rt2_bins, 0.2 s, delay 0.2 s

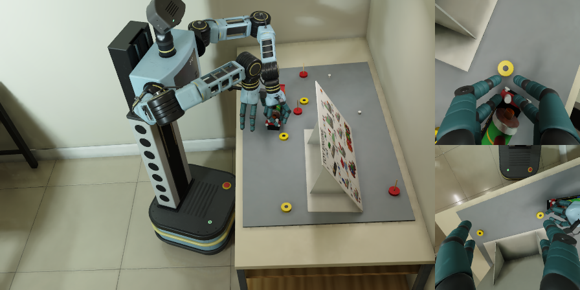R 433 -131 1075, 0 0 -100, 0 100 0, 112, tips 19 -66 131, 19 66 131, -19 66 131, -19 -66 131. L 459 77 855, 21 -27 -94, -78 -62 0, 18, tips 19 17 131, 19 -17 131, -19 -17 131, -19 17 131. Base. Camera 890 -1253 2213, -34 60 -72, 92 36 -13

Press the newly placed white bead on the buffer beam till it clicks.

0 128 128 128 128 128 128 0 128 128 128 128 128 128 128 128 128 128 128 128 128 128 133 128 128 128 237 128 126 128 128 130 128 128 130 128 128 126 128 128 128 128
